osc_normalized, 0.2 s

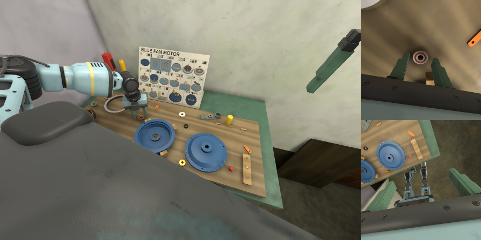R 405 -150 432, 0 0 -100, 0 -100 0, 110. L 432 450 47, -1 0 -100, 64 -77 -1, 46. Base. Camera 114 35 573, 57 30 -77, 46 -89 0

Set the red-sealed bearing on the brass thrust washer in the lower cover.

[0.000, 0.000, 0.000, 0.000, 0.000, 0.000, -1.00, 0.005, 0.005, -0.064, 0.000, 0.000, 0.000, 0.16, 0.000, 0.000, 0.000]
